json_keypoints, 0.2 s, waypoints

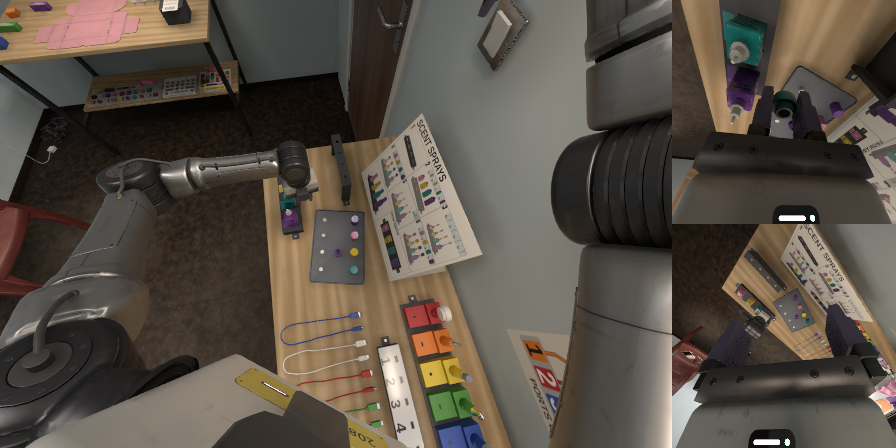R 640 44 591, 22 10 -97, 0 -99 -10, 94. L 478 251 126, 0 0 -100, 64 -77 1, 27. Base. Head 24 69. Camera 211 22 750, 33 15 -93, 40 -91 0
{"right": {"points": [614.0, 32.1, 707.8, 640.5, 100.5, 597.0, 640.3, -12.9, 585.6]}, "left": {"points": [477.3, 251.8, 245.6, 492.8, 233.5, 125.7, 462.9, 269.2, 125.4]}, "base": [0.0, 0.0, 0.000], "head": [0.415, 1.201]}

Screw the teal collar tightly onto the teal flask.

{"right": {"points": [614.0, 31.2, 707.6, 640.2, 100.4, 597.3, 640.8, -12.9, 585.2]}, "left": {"points": [474.5, 292.8, 268.6, 483.7, 289.4, 148.6, 465.4, 297.6, 148.6]}, "base": [0.3, 0.4, 0.000]}
